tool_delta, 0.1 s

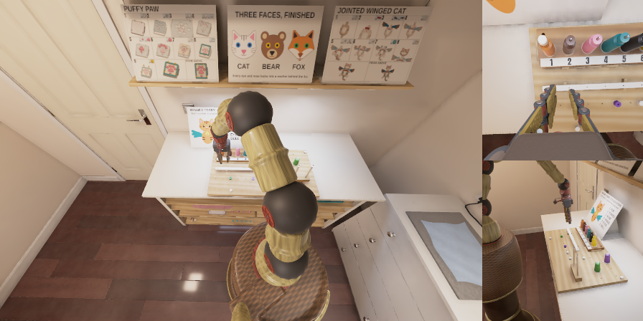R -104 806 620, 0 99 11, 100 0 -2, 28. Base. Camera 1812, 0 80 61, 100 0 0

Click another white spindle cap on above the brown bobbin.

R448515511500495500500 B500500500
